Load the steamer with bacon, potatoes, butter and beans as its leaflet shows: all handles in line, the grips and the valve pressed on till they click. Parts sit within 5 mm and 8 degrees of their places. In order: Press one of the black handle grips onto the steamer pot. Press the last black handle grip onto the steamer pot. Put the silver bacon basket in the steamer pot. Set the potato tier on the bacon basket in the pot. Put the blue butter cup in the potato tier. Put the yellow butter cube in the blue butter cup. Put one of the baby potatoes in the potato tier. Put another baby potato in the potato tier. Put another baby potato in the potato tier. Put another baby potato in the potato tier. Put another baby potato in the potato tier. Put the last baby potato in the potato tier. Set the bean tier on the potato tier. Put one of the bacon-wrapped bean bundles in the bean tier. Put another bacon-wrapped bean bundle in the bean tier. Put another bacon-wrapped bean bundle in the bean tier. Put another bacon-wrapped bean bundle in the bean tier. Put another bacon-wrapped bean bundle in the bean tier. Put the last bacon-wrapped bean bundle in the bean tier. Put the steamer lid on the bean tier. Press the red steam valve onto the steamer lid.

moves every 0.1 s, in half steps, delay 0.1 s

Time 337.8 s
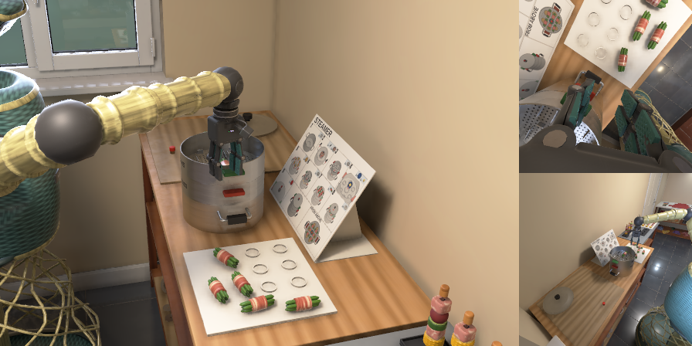C527 R483671586500600500417500444048e417604486

R503584438498484500500e486550454
R500594453498488500500e495550466
R501598465500492500500e501546475
R501598475500494500500e506542482
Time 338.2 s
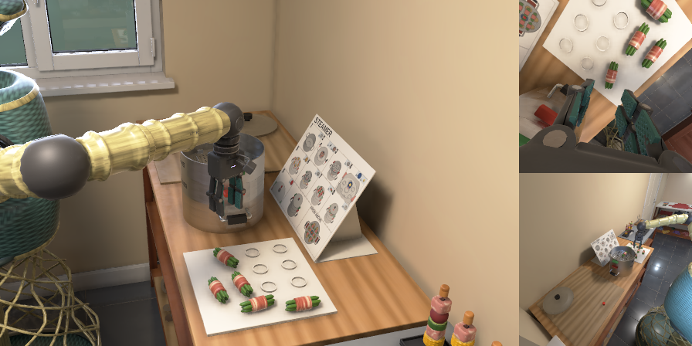C527 R484689571500600500424500434048e414615475

R501590485e510536492
R499570494e510526498
R498544498e508518500
R498522500
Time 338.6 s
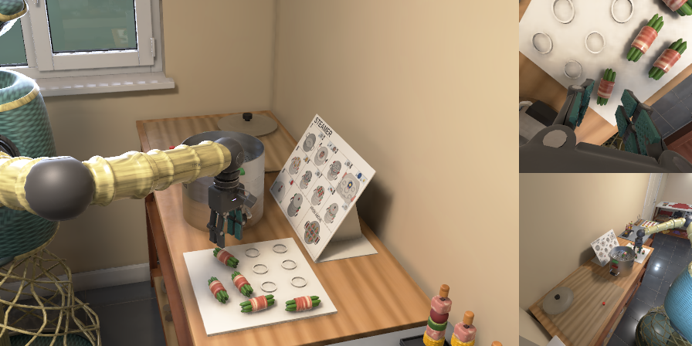C527 R484709567500600500426500432048e415623473

R500510500
hold
hold
hold
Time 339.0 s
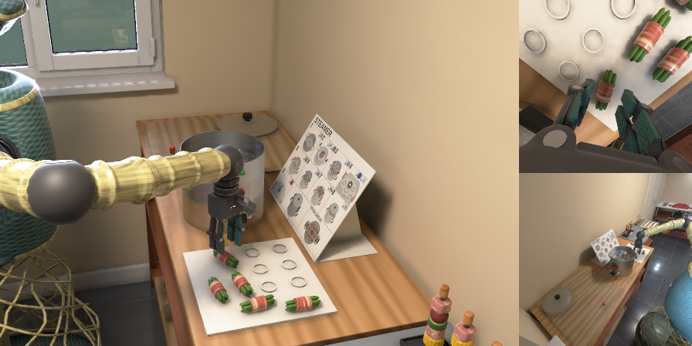C527 R484712567500600500426500432048e416624473

hold
hold
R498498502
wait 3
R498510502500496500500
R497524503
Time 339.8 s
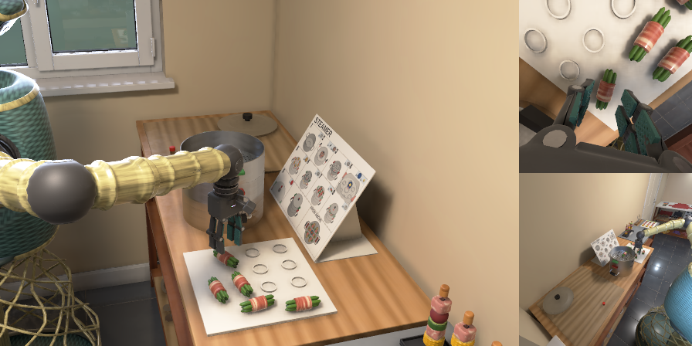C527 R484712567500600500426500432048e416624473

R497536503498498500500
R498540500
R500532500500498498500
R500522502
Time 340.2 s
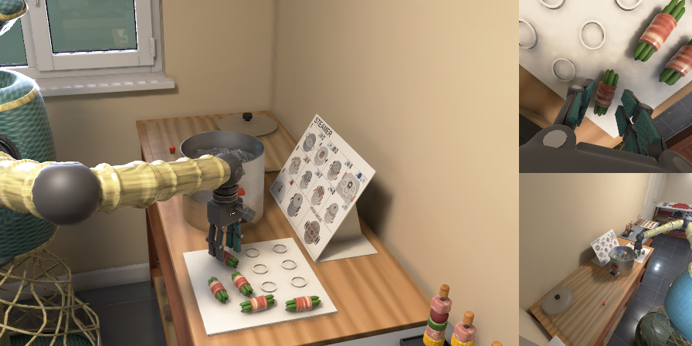C527 R483719567500600499428499431048e418626474

R498510500500500500500e504512499
hold
hold
R500498502500500500481
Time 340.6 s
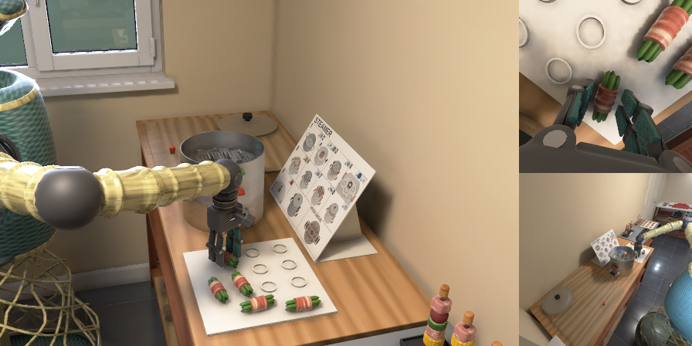C527 R483722567500600499428500431048e418628473

hold
hold
hold
R500496500
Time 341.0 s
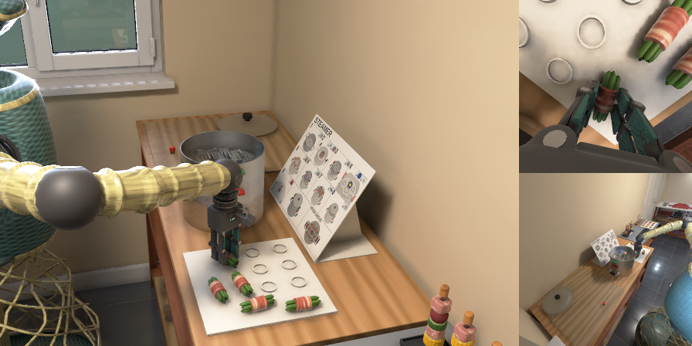C527 R483722567500600500428500431031e419628473

R498482500
R498460502
R499432504
R499410506e483470497
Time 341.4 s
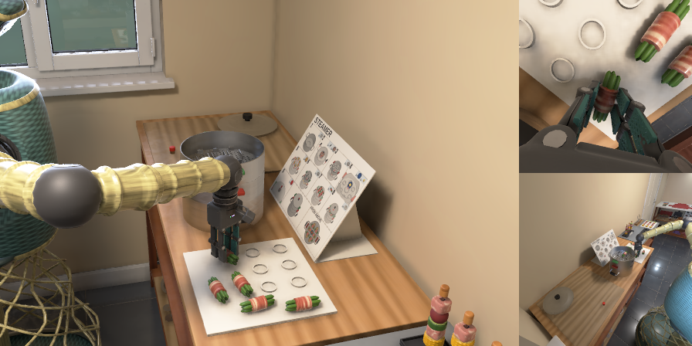C527 R483718567500600500428500431031e417626473

R498398511500502500500e484468499
R499396513e485462507
R498396521500504500500e491458514
R496398529500504500500e496458519
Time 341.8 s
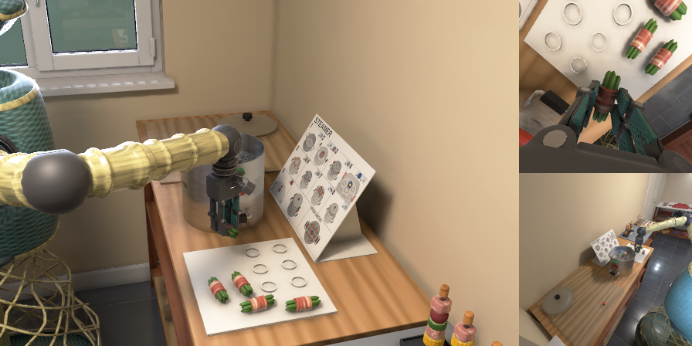C527 R483697569500600500427500431031e414618473

R496402538500506500500e500454527
R495408544500508500500e503452534
R494414559498510502500e512450545
R493424571500512502500e517450554
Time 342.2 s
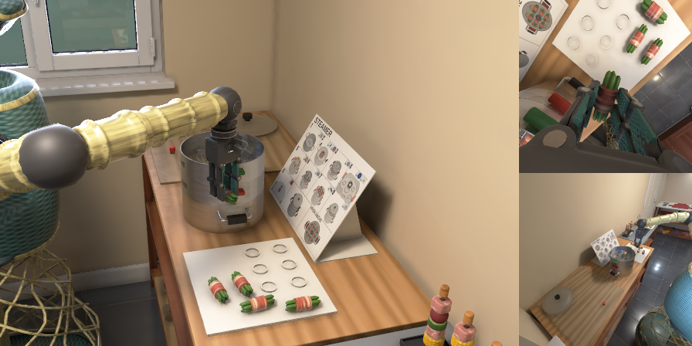C527 R482675577501600500424501435031e413608479

R491440584500514500500e522452563
R491456592500516500500e525454570
R491476600500516500500e530460575
R491492604500518500500e533464579
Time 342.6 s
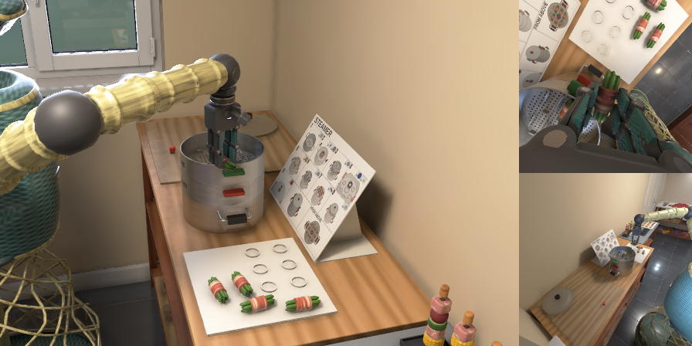C527 R480662594500600500418500443031e418598492

R489504604500518500500e534470581
R488512605502518500500e534476583
R489518603502518500500e532480583
R491522602502518500500e530484586
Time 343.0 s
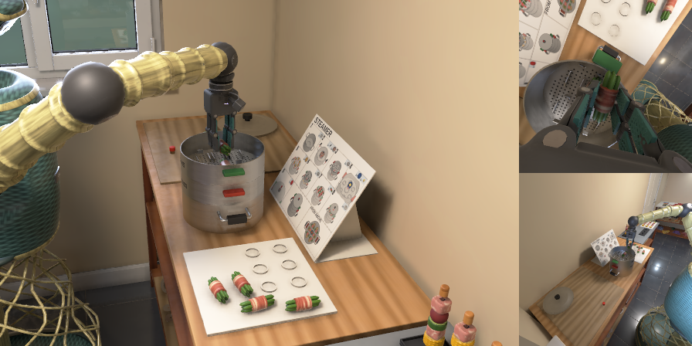C527 R478662617500600499411500455031e425590511

R491530600500518500500e531490588
R490536596500516500500e528494586
R491546584502514500500e526502574
R493554565502512500500e525508560
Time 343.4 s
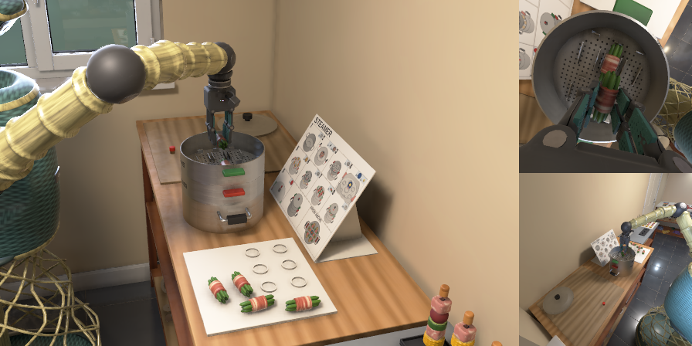C527 R476668639500600499406500467031e432588530

R496546538e520512535
R499534515502502500500
R500520502
R500508500
